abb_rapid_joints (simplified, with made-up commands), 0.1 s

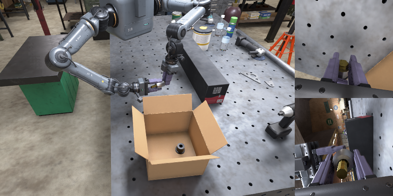R joints 62 69 -118 117 35 20 -33, 422 -136 168, 48 88 0, 0 0 -100, 44. L joints 97 2 -100 88 -71 11 73, 434 -95 176, -4 -16 -99, 96 -26 0, 23. Torso joints 729. Base. Camera 993 -750 811, -55 50 -67, 67 74 0
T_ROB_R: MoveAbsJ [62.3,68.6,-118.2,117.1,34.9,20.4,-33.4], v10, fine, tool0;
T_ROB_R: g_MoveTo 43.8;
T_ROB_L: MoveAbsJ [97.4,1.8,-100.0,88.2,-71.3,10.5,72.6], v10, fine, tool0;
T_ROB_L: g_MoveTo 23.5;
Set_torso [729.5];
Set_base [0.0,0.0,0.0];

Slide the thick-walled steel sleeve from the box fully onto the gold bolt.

T_ROB_R: MoveAbsJ [62.4,68.5,-118.1,117.1,34.9,20.5,-33.3], v30, fine, tool0;
T_ROB_R: g_MoveTo 33.8;
T_ROB_L: MoveAbsJ [97.3,1.7,-99.9,88.0,-71.1,10.6,72.5], v20, fine, tool0;
T_ROB_L: g_MoveTo 57.5;
Set_base [-0.1,-0.1,0.0];
